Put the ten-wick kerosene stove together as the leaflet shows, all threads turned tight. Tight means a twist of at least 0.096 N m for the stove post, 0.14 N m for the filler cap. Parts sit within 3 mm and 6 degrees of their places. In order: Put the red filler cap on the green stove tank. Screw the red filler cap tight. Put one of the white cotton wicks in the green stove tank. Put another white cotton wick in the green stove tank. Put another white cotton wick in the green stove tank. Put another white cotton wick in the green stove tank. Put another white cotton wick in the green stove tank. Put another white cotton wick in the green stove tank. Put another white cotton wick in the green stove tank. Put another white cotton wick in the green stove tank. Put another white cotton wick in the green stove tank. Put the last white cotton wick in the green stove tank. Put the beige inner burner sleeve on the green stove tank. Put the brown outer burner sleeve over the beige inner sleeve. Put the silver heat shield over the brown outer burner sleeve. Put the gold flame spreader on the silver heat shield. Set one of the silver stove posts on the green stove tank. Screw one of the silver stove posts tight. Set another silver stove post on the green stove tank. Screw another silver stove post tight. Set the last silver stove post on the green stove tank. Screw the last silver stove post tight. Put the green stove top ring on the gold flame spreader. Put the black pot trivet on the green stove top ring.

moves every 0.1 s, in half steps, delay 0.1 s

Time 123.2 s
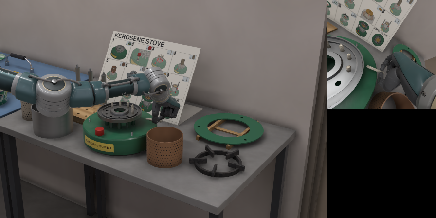C524 R498691656484598507553503585000t518536606i519554608m507544564r489542557l478541552e421640595

R498506500
R496506500
R496506500
R496506500
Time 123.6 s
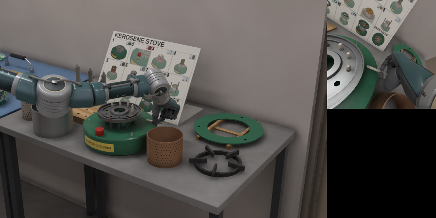C524 R498692656484598507553503585000t518536606i519554608m507544564r489542557l478541552e421641595

R498506500500502498500
R498508500
R498506500
R498506500
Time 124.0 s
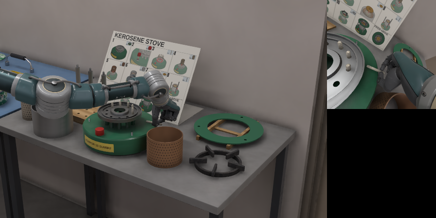C524 R498694656484599507554503584000t518536606i519554608m507544564r489542557l478541552e421641595

R496506500
R496508500
R498500500
hold
